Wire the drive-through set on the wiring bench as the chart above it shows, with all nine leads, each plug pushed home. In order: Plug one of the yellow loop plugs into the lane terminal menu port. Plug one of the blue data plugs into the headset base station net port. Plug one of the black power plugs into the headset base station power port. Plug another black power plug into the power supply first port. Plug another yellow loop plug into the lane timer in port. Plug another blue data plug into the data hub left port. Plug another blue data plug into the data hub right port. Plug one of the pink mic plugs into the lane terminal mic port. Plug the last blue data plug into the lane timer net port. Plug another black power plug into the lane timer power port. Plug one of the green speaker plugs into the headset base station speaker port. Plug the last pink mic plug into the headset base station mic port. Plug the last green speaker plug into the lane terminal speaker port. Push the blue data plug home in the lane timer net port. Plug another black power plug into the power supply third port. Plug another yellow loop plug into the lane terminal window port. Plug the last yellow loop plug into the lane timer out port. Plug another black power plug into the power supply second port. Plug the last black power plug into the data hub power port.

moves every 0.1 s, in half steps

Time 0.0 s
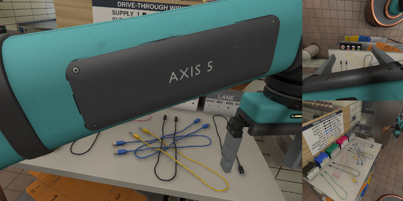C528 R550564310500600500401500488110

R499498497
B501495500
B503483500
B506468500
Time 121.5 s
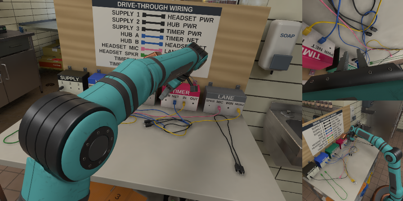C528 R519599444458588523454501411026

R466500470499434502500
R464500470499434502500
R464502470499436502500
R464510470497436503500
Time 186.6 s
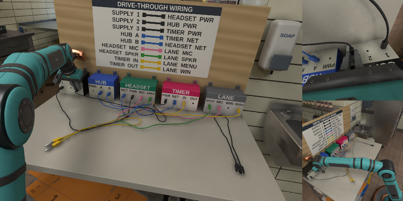C528 R411614486507590543401501516012

hold
hold
R501500498
R501500496
hold
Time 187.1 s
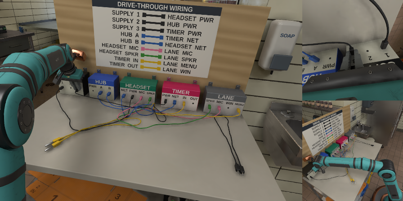C528 R411614486507590543401500516012

hold
R501496498500500500500
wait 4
R500498496500500500511
R498500493
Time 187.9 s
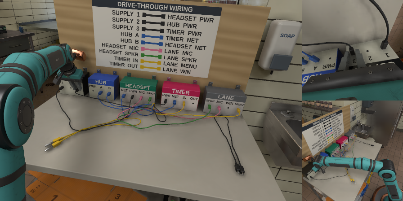C528 R410614485507590543401500516023

R499500491
hold
R500488494
R498468489
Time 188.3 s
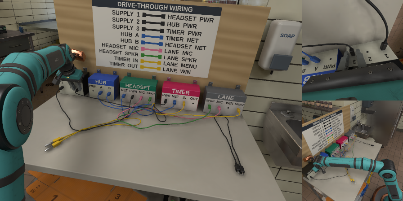C528 R410613484507590543401501516023

R497444473500494500500
R497424452500484500500
R501428434500468500500
R505452425499450502500
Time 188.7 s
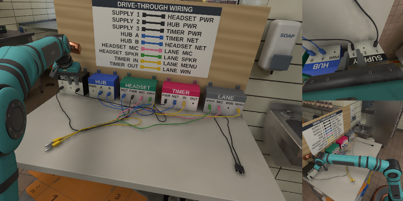C528 R410601476502590544400501503023

R508480422499438502500
R508494422500434504500
R508496422500434504500
R507496419500432504500
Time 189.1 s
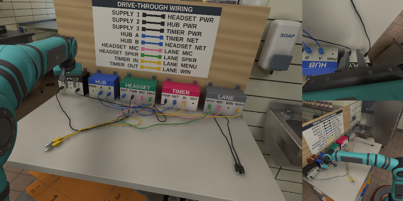C528 R411600462483590541408499462023

R509496420500432504500
R508496422500432504500
R508496422499434504503
R506496421499434504500
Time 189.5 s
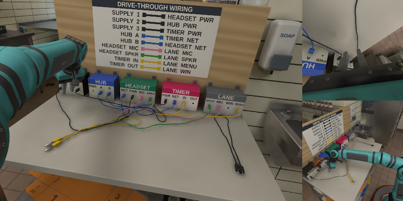C528 R413600447465589530432498427026

R507496419499432504500
R509496420499432504500
R509496420499432504500
R509496420499432504500
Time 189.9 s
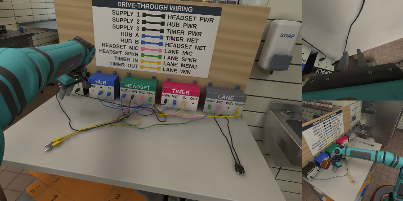C528 R414600433454588513468497405026

R509498420499432504500
R509498420497432503500
R507496419497432503500
R506496421497432503500
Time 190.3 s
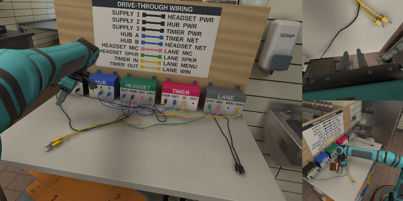C528 R415600419451587492511497401026

R509496420497432501500
R509496420497432501500
R509500420497432501500
R508506422497432503500
